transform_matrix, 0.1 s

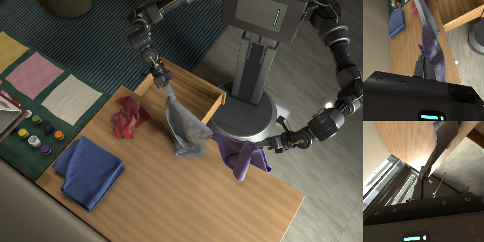R 598 -206 1159, 32 64 -69, -76 -26 -59, 3. L 651 217 1159, 15 -70 -70, -68 45 -59, 4. Base. Camera 1282 213 2482, -40 -22 -89, -44 90 -3
right matrix: 0.566 -0.760 0.318 0.598 -0.717 -0.264 0.645 -0.206 -0.406 -0.593 -0.695 1.159; gripper: 0.003
left matrix: -0.723 -0.676 0.146 0.651 -0.559 0.447 -0.698 0.217 0.407 -0.586 -0.701 1.159; gripper: 0.004
base: 0.000 0.000 0.000

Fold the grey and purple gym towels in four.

right matrix: 0.567 -0.760 0.318 0.598 -0.717 -0.265 0.645 -0.206 -0.406 -0.593 -0.695 1.159; gripper: 0.000
left matrix: -0.723 -0.675 0.146 0.650 -0.559 0.447 -0.698 0.217 0.406 -0.587 -0.701 1.159; gripper: 0.000
